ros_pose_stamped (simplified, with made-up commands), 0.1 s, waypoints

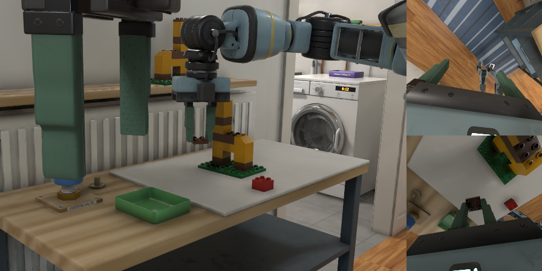R 515 -346 908, 1 0 -100, -90 -44 -1, 31. L 464 317 1042, 0 0 -100, 0 -100 0, 110. Base. Camera 354 602 1103, 16 -97 -20, -99 -16 3
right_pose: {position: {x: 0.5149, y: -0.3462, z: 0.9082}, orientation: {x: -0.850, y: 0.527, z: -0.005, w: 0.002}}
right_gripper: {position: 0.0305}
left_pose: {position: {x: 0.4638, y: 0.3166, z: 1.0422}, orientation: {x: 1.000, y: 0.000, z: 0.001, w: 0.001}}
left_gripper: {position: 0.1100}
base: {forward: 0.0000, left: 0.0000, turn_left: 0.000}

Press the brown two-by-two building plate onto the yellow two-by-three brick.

right_pose: {position: {x: 0.4931, y: -0.4407, z: 1.0071}, orientation: {x: -0.939, y: 0.344, z: -0.001, w: -0.003}}
right_gripper: {position: 0.0002}
left_pose: {position: {x: 0.4637, y: 0.3166, z: 1.0416}, orientation: {x: 1.000, y: 0.000, z: 0.000, w: 0.000}}
base: {forward: 0.0000, left: 0.0003, turn_left: 0.000}
